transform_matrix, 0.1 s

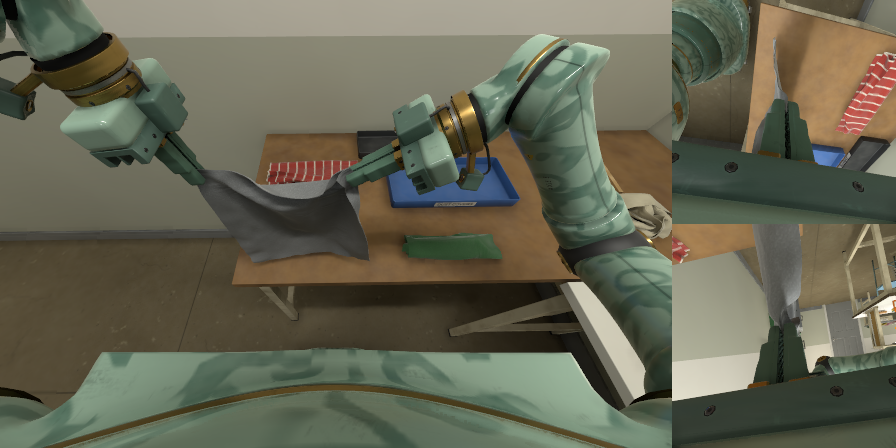R 372 -29 308, 1 82 -58, -100 -2 -5, 3. L 369 201 313, 4 -13 -99, 100 0 4, 2. Base. Head 0 58. Camera 140 0 546, 53 0 -85, 0 -100 0
right matrix: 0.049 -0.999 0.011 0.372 -0.576 -0.019 0.817 -0.029 -0.816 -0.046 -0.576 0.308; gripper: 0.003
left matrix: 0.002 0.999 0.041 0.369 0.992 0.003 -0.127 0.201 -0.127 0.040 -0.991 0.313; gripper: 0.002
base: 0.000 0.000 0.000
head: 0.002 1.012

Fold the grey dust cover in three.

right matrix: 0.048 -0.999 0.011 0.372 -0.577 -0.019 0.817 -0.029 -0.815 -0.045 -0.577 0.308
left matrix: 0.002 0.999 0.039 0.369 0.992 0.003 -0.127 0.201 -0.127 0.039 -0.991 0.313; gripper: 0.001
head: 0.003 1.012
